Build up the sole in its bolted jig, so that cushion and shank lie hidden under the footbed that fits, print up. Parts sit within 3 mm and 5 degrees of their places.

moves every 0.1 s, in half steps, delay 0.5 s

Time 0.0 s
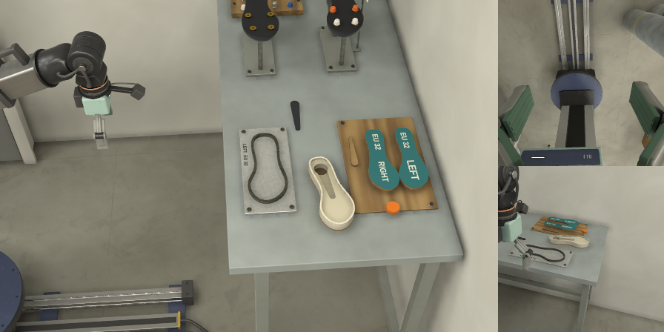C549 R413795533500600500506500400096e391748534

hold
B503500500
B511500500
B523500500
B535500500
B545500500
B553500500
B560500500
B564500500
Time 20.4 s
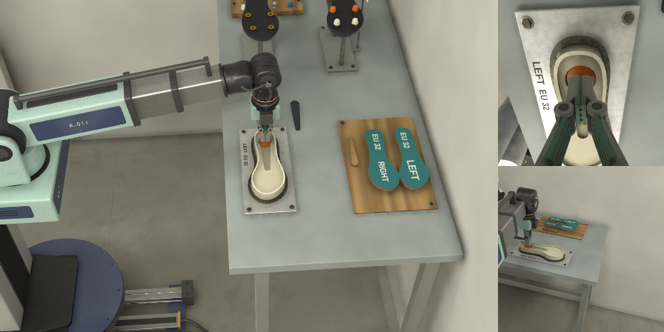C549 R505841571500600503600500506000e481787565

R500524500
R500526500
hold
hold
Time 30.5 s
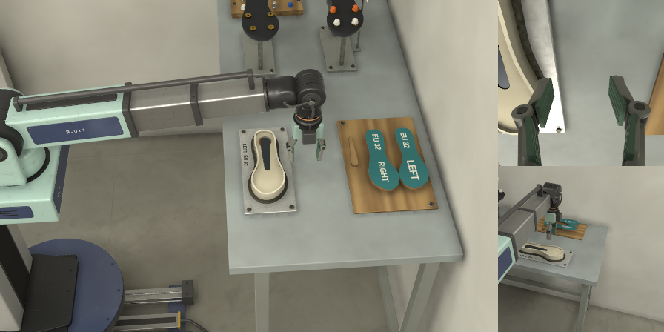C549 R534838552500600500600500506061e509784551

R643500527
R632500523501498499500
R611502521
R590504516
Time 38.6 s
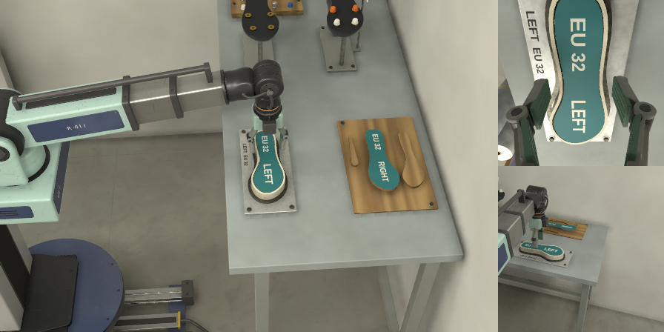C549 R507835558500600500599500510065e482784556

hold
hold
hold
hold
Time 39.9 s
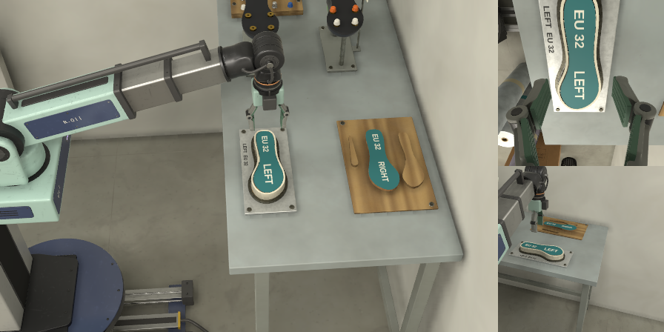C549 R507817558500600500599500510065e483766556

done
